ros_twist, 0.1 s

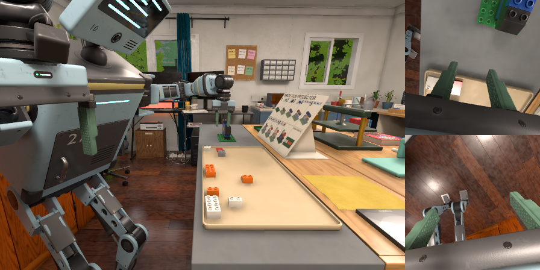R 404 -299 1002, -1 0 -100, 0 -100 0, 110. L 383 502 912, -1 1 -100, 90 43 0, 45. Base. Camera 689 -438 1097, -39 89 -24, 91 41 1

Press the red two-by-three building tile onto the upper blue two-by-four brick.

right_twist: {linear: {x: 0.000, y: 0.000, z: 0.000}, angular: {x: 0.00, y: 0.00, z: 0.00}}
right_gripper: {position: 0.110}
left_twist: {linear: {x: 0.043, y: -0.196, z: -0.090}, angular: {x: 0.00, y: 0.00, z: 0.00}}
left_gripper: {position: 0.045}
cmd_vel: {linear: {x: 0.000, y: 0.000}, angular: {z: 0.00}}
